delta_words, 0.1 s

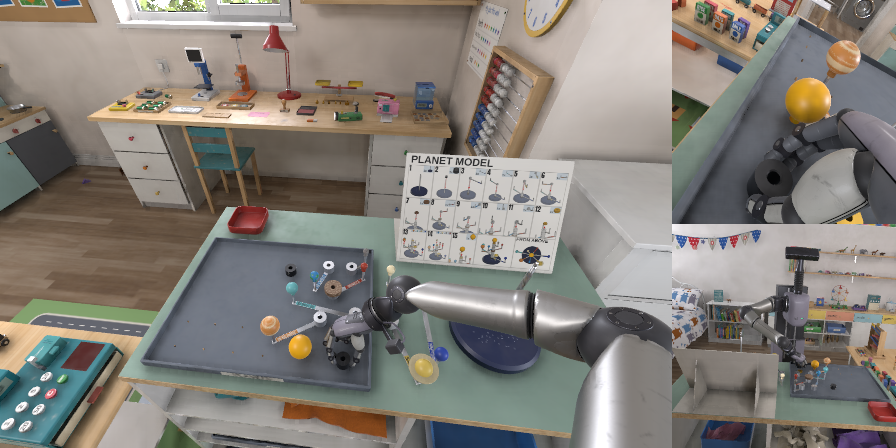R 12 616 283, -11 92 -36, -96 0 29, 26, tips 13 18 105, 21 54 106, 5 57 106, -9 34 55. Base. Head -8 41. Camera 1439, 0 66 76, 100 0 0

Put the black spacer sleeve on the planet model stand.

R right 0 close 18t502523494i498491497m500490496r500500498 B500500500
